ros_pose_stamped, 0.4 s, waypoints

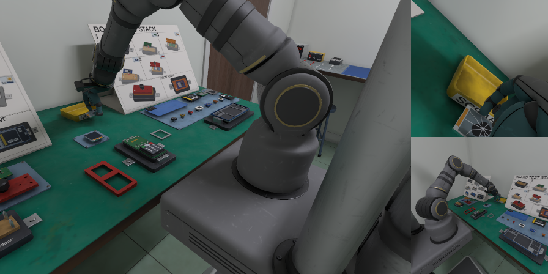R 615 47 27, 1 1 -100, 99 -11 1, 18, tips 14 18 91, 14 60 92, 5 38 53. Base. Camera -38 381 341, 49 -72 -49, -80 -60 9
pose: {position: {x: 0.6146, y: 0.0466, z: 0.0273}, orientation: {x: -0.744, y: -0.668, z: -0.010, w: 0.001}}
gripper: {position: 0.0178}
thumb: {thumb_x: 0.0137, thumb_y: 0.0184, thumb_z: 0.0909}
index: {index_x: 0.0140, index_y: 0.0600, index_z: 0.0916}
middle: {middle_x: 0.0051, middle_y: 0.0376, middle_z: 0.0527}
base: {forward: 0.0000, left: 0.0000, turn_left: 0.000}

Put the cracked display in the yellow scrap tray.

pose: {position: {x: 0.6847, y: 0.0484, z: 0.0346}, orientation: {x: -0.887, y: -0.462, z: -0.013, w: -0.022}}
gripper: {position: 0.0027}
thumb: {thumb_x: 0.0140, thumb_y: 0.0273, thumb_z: 0.0879}
index: {index_x: 0.0152, index_y: 0.0519, index_z: 0.0886}
middle: {middle_x: 0.0051, middle_y: 0.0376, middle_z: 0.0526}
